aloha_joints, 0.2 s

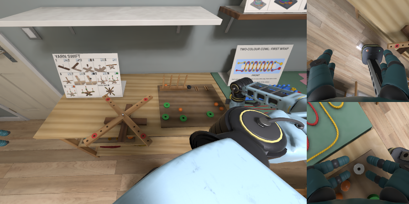R joints 90 128 -114 100 -111 81 45, 89 -650 39, -33 -14 -93, -39 92 0, 32, tips 19 -24 109, 19 24 109, -19 24 109, -19 -24 109. L joints 113 62 -97 98 -77 102 -54, 467 312 283, 0 0 -100, 0 -100 0, 112, tips 19 66 131, 19 -66 131, -19 -66 131, -19 66 131. Torso joints 690. Base. Head -37 51. Camera 113 -46 585, 51 -38 -77, -60 -80 0
[1.975, 1.087, -1.694, 1.709, -1.350, 1.779, -0.938, 1.00, 0.019, 0.066, 0.131, 0.019, -0.066, 0.131, -0.019, -0.066, 0.131, -0.019, 0.066, 0.131, 1.578, 2.226, -1.986, 1.750, -1.936, 1.422, 0.792, 0.28, 0.019, -0.024, 0.109, 0.019, 0.024, 0.109, -0.019, 0.024, 0.109, -0.019, -0.024, 0.109, 0.690, 0.000, 0.000, 0.000, -0.639, 0.885]

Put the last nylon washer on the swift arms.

[1.975, 1.087, -1.694, 1.709, -1.350, 1.779, -0.937, 1.00, 0.019, 0.066, 0.131, 0.019, -0.066, 0.131, -0.019, -0.066, 0.131, -0.019, 0.066, 0.131, 1.580, 2.219, -2.008, 1.743, -1.939, 1.403, 0.799, 0.28, 0.019, -0.024, 0.109, 0.019, 0.024, 0.109, -0.019, 0.024, 0.109, -0.019, -0.024, 0.109, 0.690, 0.000, 0.000, 0.000, -0.638, 0.885]
